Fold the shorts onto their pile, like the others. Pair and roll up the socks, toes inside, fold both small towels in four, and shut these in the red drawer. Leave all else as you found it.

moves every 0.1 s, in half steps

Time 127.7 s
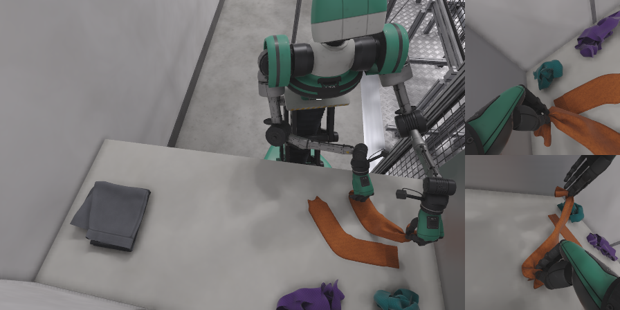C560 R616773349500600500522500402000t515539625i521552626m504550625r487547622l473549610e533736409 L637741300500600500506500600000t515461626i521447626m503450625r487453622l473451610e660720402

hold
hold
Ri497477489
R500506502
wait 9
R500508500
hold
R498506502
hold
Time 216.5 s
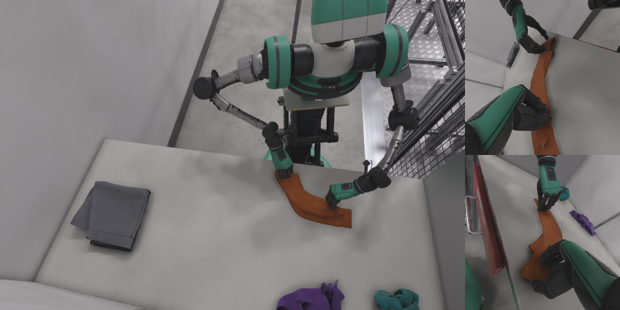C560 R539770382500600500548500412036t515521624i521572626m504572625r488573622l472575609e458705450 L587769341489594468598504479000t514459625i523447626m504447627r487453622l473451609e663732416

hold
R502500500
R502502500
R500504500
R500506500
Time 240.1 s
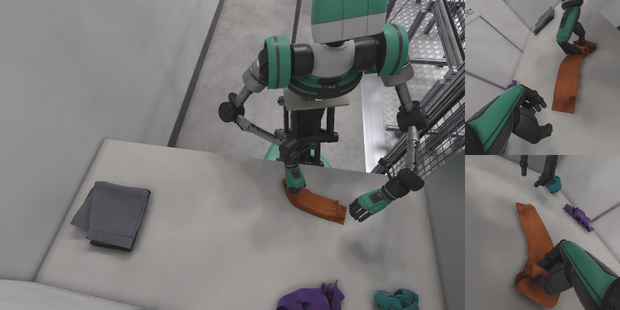C560 R550772361499600503530503405004t515530624i522549625m503549625r487547621l473549609e482735441 L605753327497599487596507528034t515478624i521429625m504429625r487428622l472426609e667725410

R500508500
R500508500m500487493
R500506500
hold
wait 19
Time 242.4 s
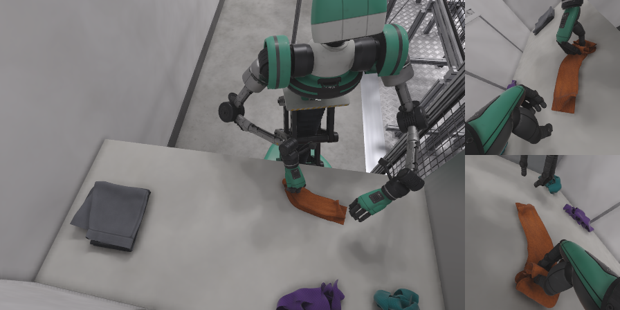C560 R550772361499600503530503405004t516530624i522549625m505549626r487547621l473549609e482735441 L605753327497599487596507528034t515478624i521429625m504429625r487428622l472426609e667725410

R500498500494500497500
R498492502487500494500
R497486506477500492500
R497480508471500491500
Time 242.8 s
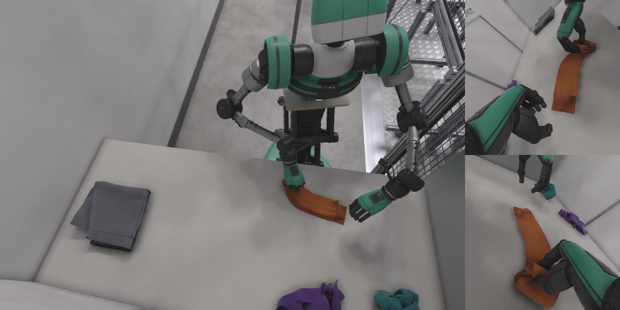C560 R550771361502600494530494405004t516531624i522550626m505550626r487547621l473549609e480733445 L605753327497599487596507528034t515478624i521429625m504429625r487428622l472426609e667725410

R496476510467500489500i496476488
R499478508467500489500
R499482508467502489500
R497486506467502489500t504541480m500486492
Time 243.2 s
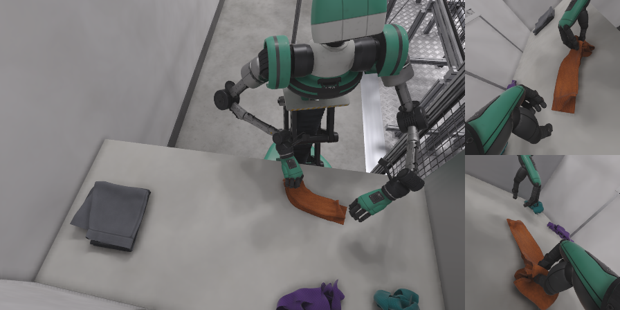C560 R550766362510595469528467410004t516531624i522550626m505550627r487547621l473549609e477731457 L605753327497599487596507528034t515478624i521429625m504429625r487428622l472426609e667725410

R497488508467500489500
R497488508467500491500
R497490508467502491500
R497494506467502489500
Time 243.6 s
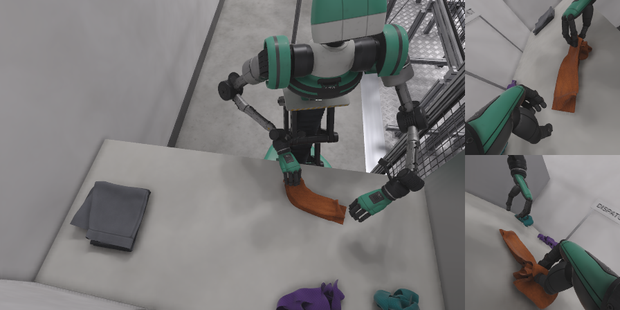C560 R550763363517584448525446420003t516532624i522551626m505550627r487547621l473549609e481730471 L605753327497599487596507528034t515478624i521429625m504429625r487428622l472426609e667725410

R497498506467500489500
R497500508467500491500
R497502508467502491500
R497504508467502489500
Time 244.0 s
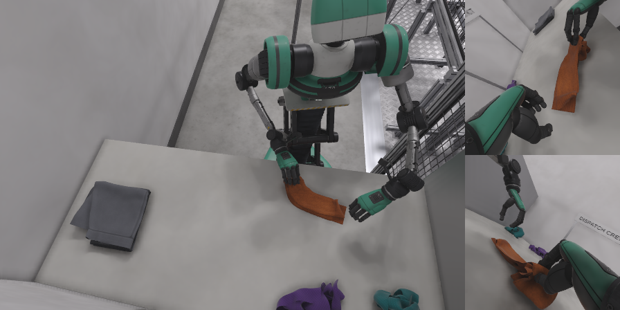C560 R549762363522568431520427435003t516533624i522552626m505551627r487547621l473549609e501733488 L605753327497599487596507528034t515478624i521429625m504429625r487428622l472426609e667725410

R497504508471500489500t504539481
R499502508475500492500
R497500504479500495500
R497500504484502496500
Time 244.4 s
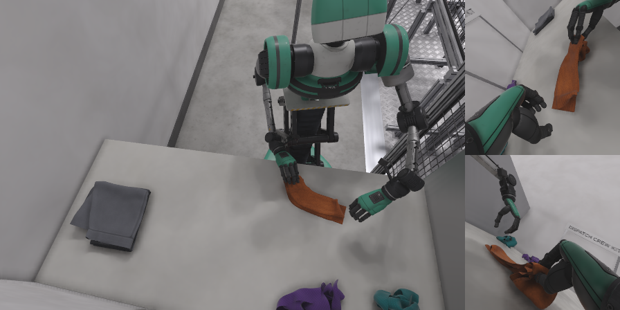C560 R549762364525555420517416448003t516533624i522552626m505551627r487547621l473549609e523734494 L605753327497599487596507528034t515478624i521429625m504429625r487428622l472426609e667725410

hold
hold
hold
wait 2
R502500498
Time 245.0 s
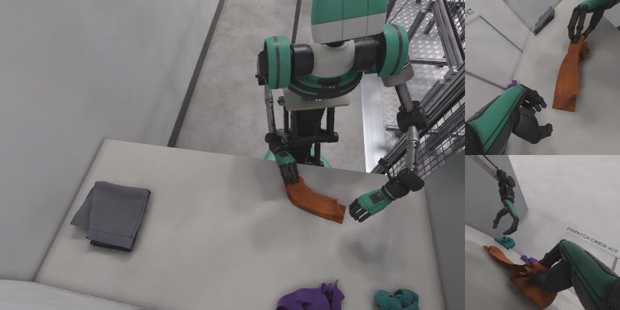C560 R549762364525553419516415449003t516534624i522552626m505551627r487547621l473549609e526734494 L605753327497599487596507528034t515478624i521429625m504429625r487428622l472426609e667725410

hold
hold
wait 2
R498496500494498497500
R498494500490498496500
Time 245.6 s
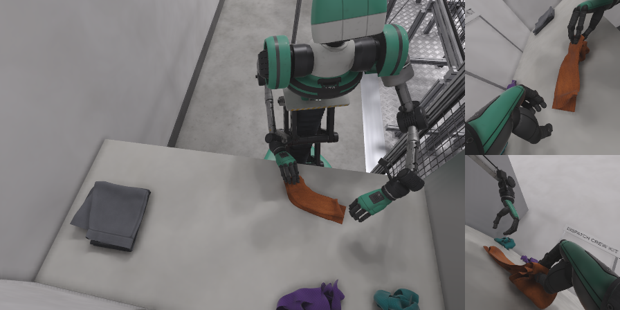C560 R549762364526552419515415450003t516534624i522552626m505551627r487547621l473549609e526734494 L605753327497599487596507528034t515478624i521429625m504429625r487428622l472426609e667725410

R500494502484500496500e509504495
R500494502481500495500
R500498502481500493500e504508488
R500500502481500493500e498510486
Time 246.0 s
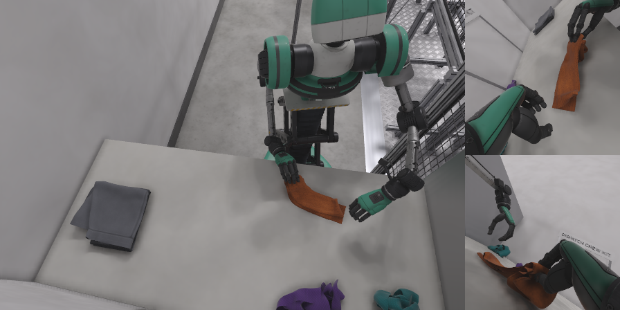C560 R549761364528541413512409461003t516534624i522552626m505551628r487547621l473549609e528735492 L605753327497599487596507528034t515478624i521429625m504429625r487428622l472426609e667725410

R499504504483500495500
R497504506484500496500e500508490
R496506512488500496500
R496508516492500497500e488500500
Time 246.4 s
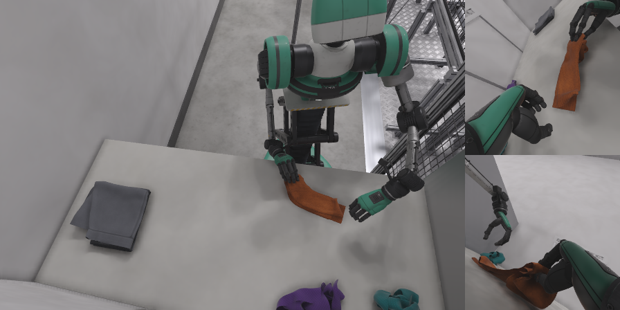C560 R549761366529530409509405471003t516534624i522553626m505551628r487547621l473549609e528736491 L605753327497599487596507528034t515478624i521429625m504429625r487428622l472426609e667725410

R493510517e485496506
R493508517498500500500e483494507
R493506517e484494510
R496504516e485494508
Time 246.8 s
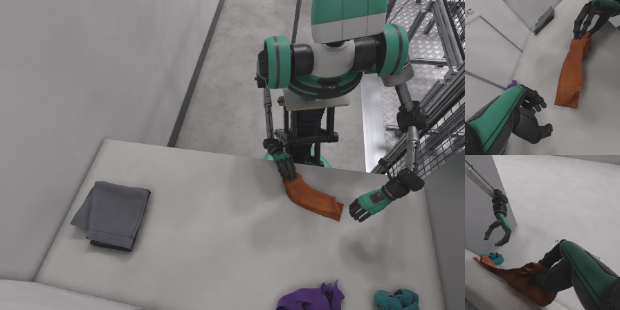C560 R547763369530529409508404473003t516534624i522553626m505551628r487547621l473549609e524735492 L605753327497599487596507528034t515478624i521429625m504429625r487428622l472426609e667725410

R498502512e485494506
R499500508e487496504
hold
hold
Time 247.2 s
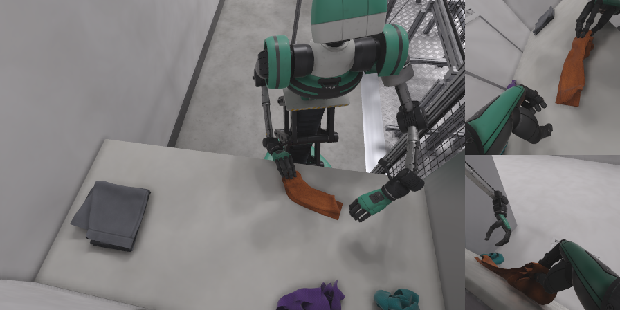C560 R547763371530529409508404473003t516534624i522553626m505551628r487547621l473549609e522735493 L605753327497599487596507528034t515478624i521429625m504429625r487428622l472426609e667725410

hold
hold
R497502504502500500500
R496504510e485494508
R496506514506500503500e480488511
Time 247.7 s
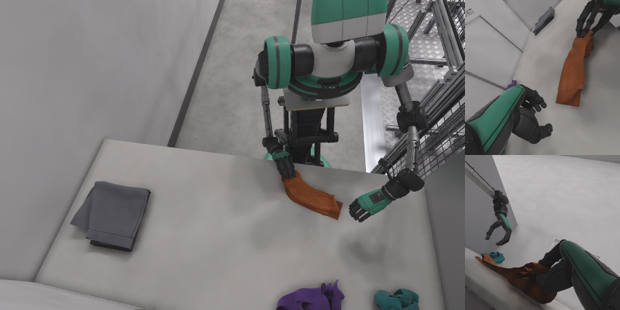C560 R547764372530530409509404472003t516534624i522553626m505551628r487547621l473549609e521734494 L605753327497599487596507528034t515478624i521429625m504429625r487428622l472426609e667725410

R495506517508502503500e481486515
R495506517512502504500e481482519
R495510517516500504500e477480521
R496508516517500507500e471478520
